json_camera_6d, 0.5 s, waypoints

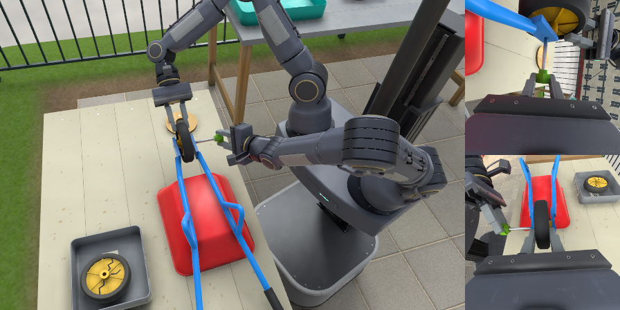R -154 -86 1058, 25 97 -2, -94 24 -26, 27. L -35 -53 1090, -66 -22 72, -10 -92 -38, 26. Base. Camera 1652, 6 -63 -78
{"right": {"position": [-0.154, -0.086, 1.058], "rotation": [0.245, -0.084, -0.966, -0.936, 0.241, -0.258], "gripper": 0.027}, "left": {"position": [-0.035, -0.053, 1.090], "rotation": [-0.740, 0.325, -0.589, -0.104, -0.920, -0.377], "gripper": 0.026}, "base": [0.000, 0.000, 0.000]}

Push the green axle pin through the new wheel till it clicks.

{"right": {"position": [-0.155, -0.080, 1.066], "rotation": [0.247, -0.083, -0.965, -0.936, 0.238, -0.260], "gripper": 0.000}, "left": {"position": [-0.035, -0.053, 1.089], "rotation": [-0.739, 0.326, -0.590, -0.104, -0.920, -0.378], "gripper": 0.000}, "base": [0.000, 0.000, 0.000]}
